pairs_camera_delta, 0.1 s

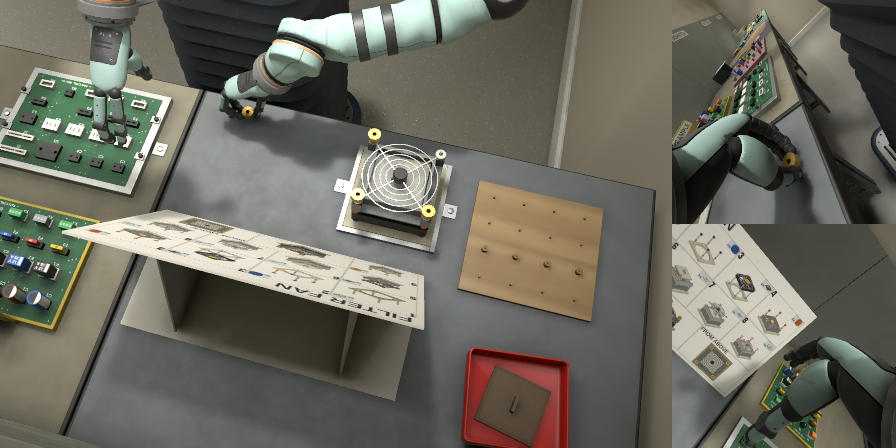R -261 -151 815, 0 39 92, -25 89 -38, 81, tips 13 -10 103, 18 89 104, 3 90 105. L -148 -191 1077, 0 39 92, 100 -3 1, 15, tips 13 -26 105, 20 -53 105, 6 -54 105. Base. Camera 933, 0 -39 -92

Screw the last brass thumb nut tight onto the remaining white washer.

R: position x=+0 y=+0 z=+0 | L: position x=+0 y=-16 z=-37 rotation rx=+0.0 ry=-4.0 rz=-9.2 grip=-14 thumb thumb_x=+0 thumb_y=-5 thumb_z=-1 index index_x=+0 index_y=+2 index_z=-1 middle middle_x=+0 middle_y=+1 middle_z=+0 | base forward=+0 left=+0 turn_left=+0.0
